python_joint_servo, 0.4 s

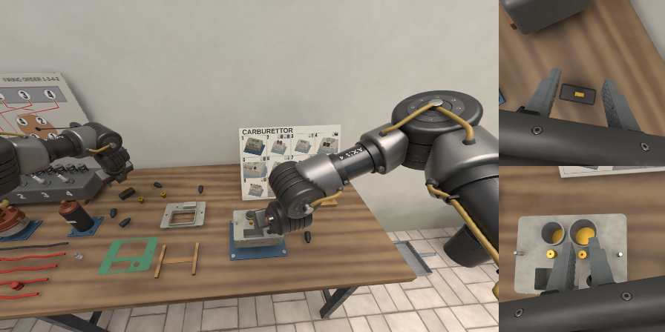R joints 102 2 -114 119 -65 -36 1, 500 4 976, 54 23 -81, 40 -92 0, 17. L joints 94 50 -115 70 -65 -25 -8, 625 613 944, 28 51 -81, 88 -47 0, 50. Torso joints 769. Base. Camera 135 11 1476, 77 9 -63, 12 -99 0
right.servo_j([1.786, 0.041, -1.981, 2.076, -1.129, -0.629, 0.017])
right.gripper.move(0.017)
left.servo_j([1.646, 0.871, -2.009, 1.215, -1.140, -0.445, -0.143])
left.gripper.move(0.050)
torso.move(0.769)
base.move(0.000, 0.000, 0.000)

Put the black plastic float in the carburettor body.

right.servo_j([1.790, 0.310, -1.964, 2.060, -1.003, -0.569, -0.322])
right.gripper.move(0.038)
left.servo_j([1.646, 0.872, -2.009, 1.215, -1.140, -0.445, -0.144])
